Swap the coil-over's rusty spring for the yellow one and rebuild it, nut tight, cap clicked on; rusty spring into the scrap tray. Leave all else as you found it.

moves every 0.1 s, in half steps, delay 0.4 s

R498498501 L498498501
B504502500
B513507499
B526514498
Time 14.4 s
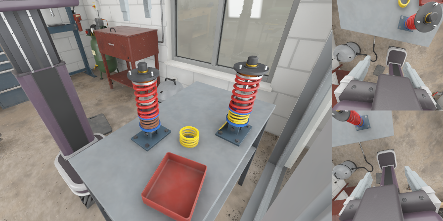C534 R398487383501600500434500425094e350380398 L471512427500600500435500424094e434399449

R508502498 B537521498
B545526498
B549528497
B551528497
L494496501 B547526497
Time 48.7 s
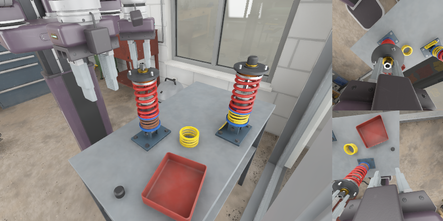C534 R464534325500600500440500420043e419436359 L478540377500600500600500491028e457430417

L498498501500608500500
L498498501500610500500
L499498503500610500500
L499498503500608500500
L499498503500608500500
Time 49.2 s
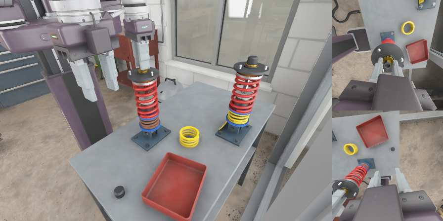C534 R464534325500600500440500420043e419436359 L478540377500600500534500406028e457430417

L499498503500608500500
L498498501500610500500
L498500501500610500500
L499500503500610500500
L499498503500608500500
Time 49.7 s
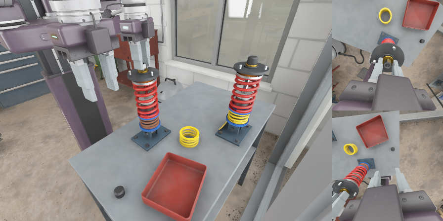C534 R464534325500600500440500420043e419436359 L478540377500600500444500417028e457430418

L499498503500608500500
L497498502500608500500
L497498502498610501500
L499498503498608501500
L499498503499610498500
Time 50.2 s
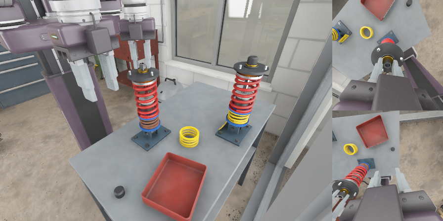C534 R464534325500600500440500420043e419436359 L479540377500600500400500508028e457430417

L499498503499610498500
L499500503500608500500
L498500501500598500472
L498498501500538500500
L499498503500472500500
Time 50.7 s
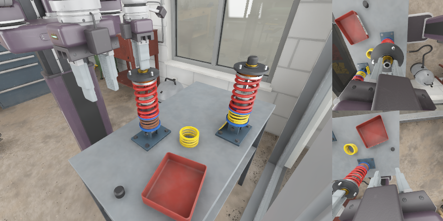C534 R464534325500600500440500420043e419436359 L478540377500600500456500590028e457430418

L499498503500426500500
L499498503500406500500
L499498503500398500500
L500498504500398500500
L500498504500398500500
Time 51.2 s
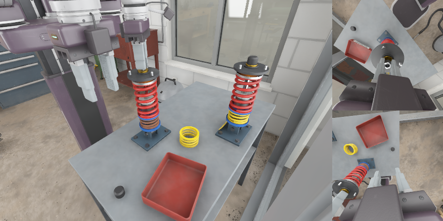C534 R464534325500600500440500420043e419436359 L478540377500600500505500600018e457430418

L500498504500400500500
L499498505500400500500
L499498505500398500500
L499498505501398502500
L499498505501398502500
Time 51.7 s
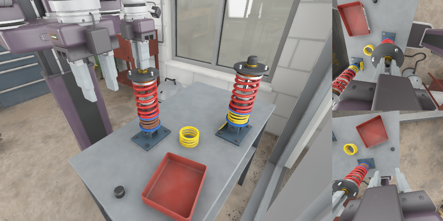C534 R464534325500600500440500420043e419436359 L478540376500600500422500563018e457430418

L499498505500398500500
L498498504501398502500
L498498504501400502500
L498496504500400500500
L498496504500400500500
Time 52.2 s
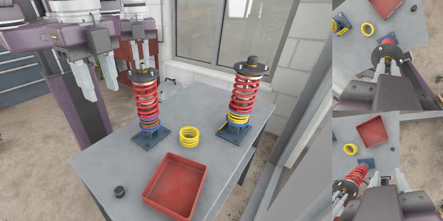C534 R464534325500600500440500420043e419436359 L478540376500600500404500472018e457430418

L498496504501398502500
L498496504501398502500
L498494504500398500500
L498494504500398500500
L498494504501398502500
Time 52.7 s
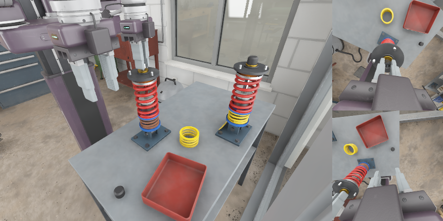C534 R464534325500600500440500420043e419436359 L479540376500600500468500405018e456430418

L498494504500400500500
L499496503500406500500
L498496501500442500500
L498498501500480500500
hold
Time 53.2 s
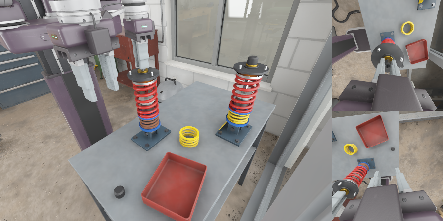C534 R464534325500600500440500420043e419436359 L478540377500600500560500420018e457430418

L499498503
L499494503
L505478504500502500500
R499498505 L513466506500504500500
R504494523500496500500 L534474515
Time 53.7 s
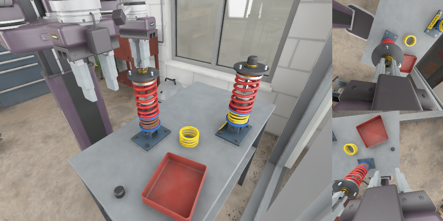C534 R464534325500600500440500420043e419436359 L478539377500600500589500455018e456430418

R512490544500490500497 L558494524500500500500
R519486568500484500500 L577518529
R524486585500478500500 L584540532
R526488592500476500500 L579556533499504498500
R523490595500476500500 L574564528499506498500
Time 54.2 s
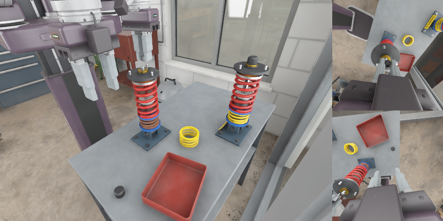C534 R465534327500600500441500419043e419436360 L482534378500600500588500453018e458428421

R523492595502476499500 L568572525501508497500
R525496594503476501500 L562576524500510496500
R524506593501476502500e511504523 L556582521498512497500e554566489
R523516591500476500500e522510542 L551586519499514498500
R518532571502480499500 L545590518499516498500
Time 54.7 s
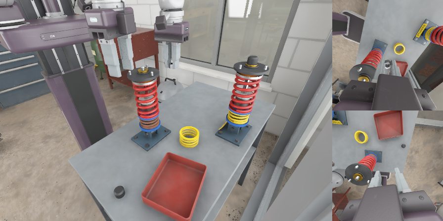C534 R471531349500600499458499409040e421431373 L503546386499600500588501452018e472437421

R512546549502486499500 L539592515499516498500
R504542523 L532596511499518498500
R498528508 L527598510501520497500
R496512500 L520600507500522496500
R497502499 L515598505498522497500
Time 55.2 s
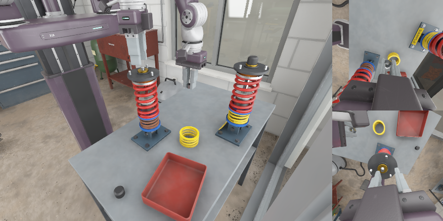C534 R478536374500600500480500402040e428434385 L520572392499600500580501440018e488461419

L507594505499522498500
L504588502499520498500
L498568501499514498500
L497548499
L496530498
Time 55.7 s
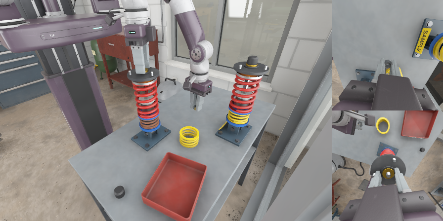C534 R479542376500600500481500402040e429436386 L526596394499600501569501428018e493483420

L495518499
L497508499499500498500
hold
hold
hold
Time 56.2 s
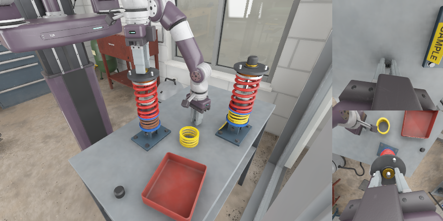C534 R479542376500600500481500402040e429436386 L527614395499600501561501421018e491503421

hold
hold
R496498498
hold
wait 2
R497500499
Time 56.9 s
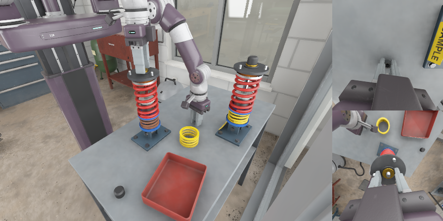C534 R479542376500600500481500402040e429436385 L527614395500600500561500421018e491503421

R496500498500500500460 L497502502500500500514
hold
hold
hold
R497494499 L496496500
R497478499 L497474499500502500500
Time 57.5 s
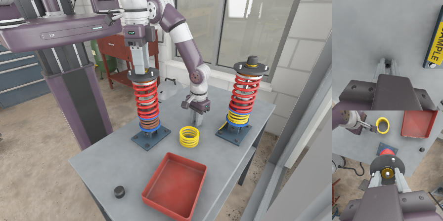C534 R478542375500600500481500402033e429436385 L527614394500600500561500421020e491503421

R496460498 L497448499500506500500
R481454490500504500500 L497420499500514500500
R461462481500508500500 L493402500500522500518
R439484471500512500500 L489392497500526500500
R420508461500516500500 L486392496501528502500
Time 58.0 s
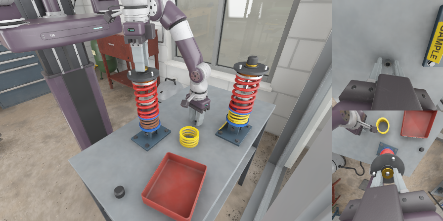C534 R478539375500600500481500402033e428435385 L527611395500600500560500420032e491501421

R413530458500518500500 L483394494501528502500
R416544459498518501500 L480394493501530502500
R420554461498520501500 L474396492503532501500
R423560464498520501500 L469398490502534499500
R427566466498520501500 L461400488501534502500
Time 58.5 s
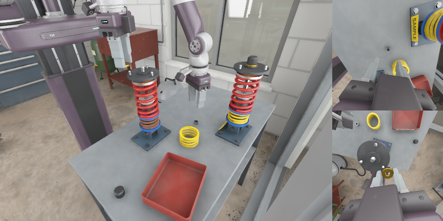C534 R464535368501600501471501404033e419427382 L525585394500600499541499409050e492474420

R431572469500520500500 L455404487501534502500
R436578470500520500500 L450410483501536502500
R443580473498518501500 L448420482501536502500
R449586476497518499500 L442430480501536502500
R455590478499516498500 L440438480501536502500
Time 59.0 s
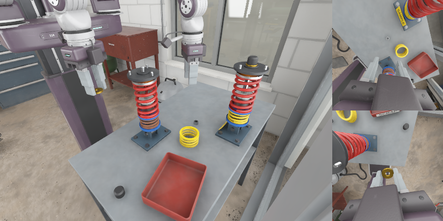C534 R442554356500600501452501412033e417433370 L516555391501600500508500400050e481445421

R461592481500514500500 L437448479501536502500
R466596485498512501500 L434458478501538502500
R473598490497510499500e496596477 L431472478501538502500e481488499
R482598492499508498500e485600490 L431482478501536502500e463484492
R486596496e486598496 L432496479500536500500e480490493
